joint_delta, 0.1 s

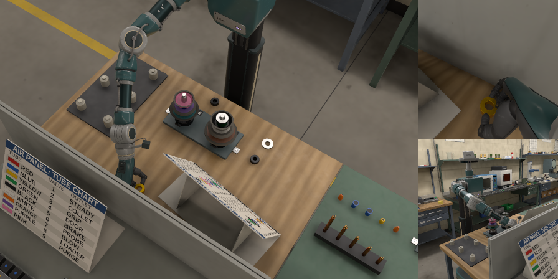R joints 76 10 -116 42 126 -17 12, 724 49 883, -8 47 -88, 99 17 0, 21, tips 17 22 106, 17 71 107, 6 44 65, -10 41 59, -21 41 53. Torso joints 788. Base. Camera 1266 632 2506, -45 -26 -85, -55 83 4

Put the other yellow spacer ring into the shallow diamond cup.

R579521435580503512576485t500503499i500496499m500500500r499501500l501500500 B500500500
